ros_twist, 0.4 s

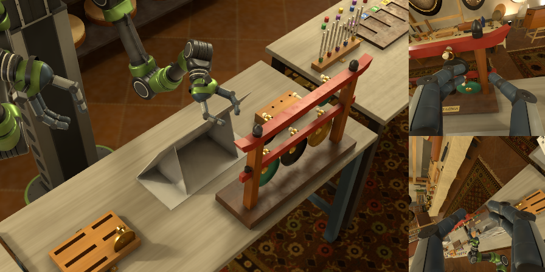R 669 -318 710, 58 34 -74, -45 -63 -64, 40, tips 0 -28 145, 12 28 147, -12 29 146. L 658 197 354, 94 3 -35, -6 -97 -25, 42, tips 0 30 145, 12 -29 146, -12 -29 147. Base. Camera 1518 -728 1587, -50 48 -72, 69 73 1

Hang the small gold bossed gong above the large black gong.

right_twist: {linear: {x: 0.000, y: 0.000, z: 0.000}, angular: {x: 0.00, y: 0.00, z: 0.00}}
right_gripper: {position: 0.040}
right_thumb: {thumb_x: 0.000, thumb_y: 0.000, thumb_z: 0.000}
right_index: {index_x: 0.000, index_y: 0.000, index_z: 0.000}
right_middle: {middle_x: 0.000, middle_y: 0.000, middle_z: 0.000}
left_twist: {linear: {x: -0.025, y: -0.260, z: -0.055}, angular: {x: 0.01, y: 0.04, z: -0.01}}
left_gripper: {position: 0.042}
left_thumb: {thumb_x: 0.000, thumb_y: 0.000, thumb_z: 0.000}
left_index: {index_x: 0.000, index_y: 0.000, index_z: 0.000}
left_middle: {middle_x: 0.000, middle_y: 0.000, middle_z: 0.000}
cmd_vel: {linear: {x: 0.000, y: 0.000}, angular: {z: 0.000}}
